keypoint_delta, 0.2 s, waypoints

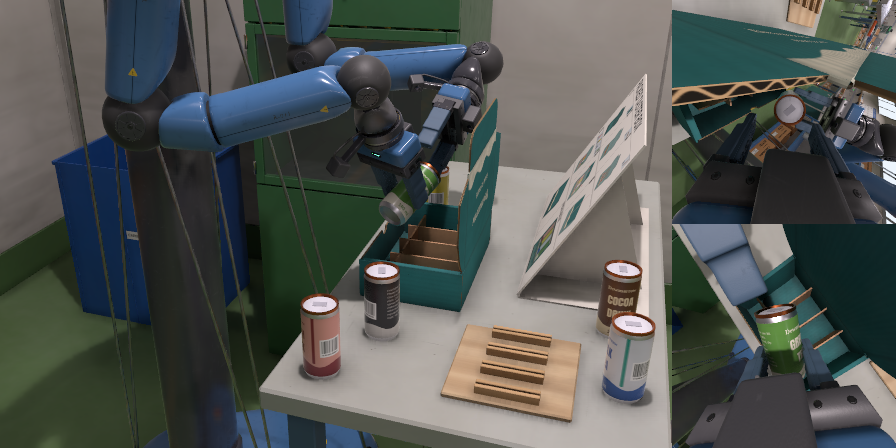R 99 452 1093, 30 89 35, 71 4 -71, 49. L 145 419 1170, -48 53 -70, -19 -84 -51, 76. Base. Camera 1447, -1 42 91, 100 2 0

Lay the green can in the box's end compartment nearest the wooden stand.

R502498500507504488485507481 L504488518511533504521518523 B500500500
